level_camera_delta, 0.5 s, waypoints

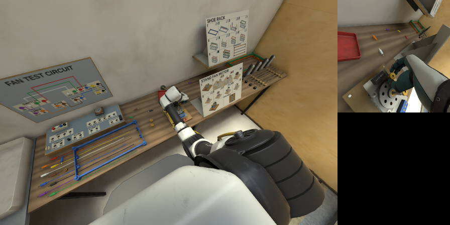R 82 660 544, -1 100 0, 66 1 75, 20, tips 16 29 123, 24 64 124, 6 64 124, -9 40 57, -22 40 52. Base. Head -29 55. Camera 1553, 0 82 57, 100 0 0

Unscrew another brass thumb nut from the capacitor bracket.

R500500501500584498503t500499501i500502501m500502501r499501506l501500506 B500500500
